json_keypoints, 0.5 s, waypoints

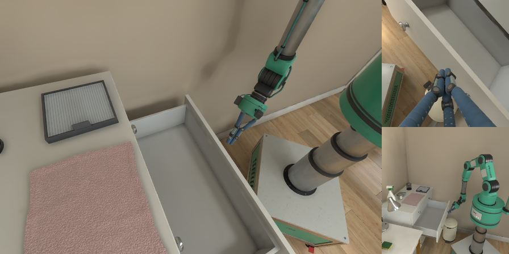R 164 -501 151, 61 -23 -76, 56 -55 62, 2. Camera 637 -577 801, -59 -12 -80, -31 95 9
{"arm": {"points": [91.3, -472.6, 241.6, 158.2, -494.5, 143.8, 170.5, -506.6, 157.4]}}

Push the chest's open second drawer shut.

{"arm": {"points": [111.4, -487.5, 203.8, 178.2, -510.1, 106.2, 189.5, -521.3, 118.5]}}
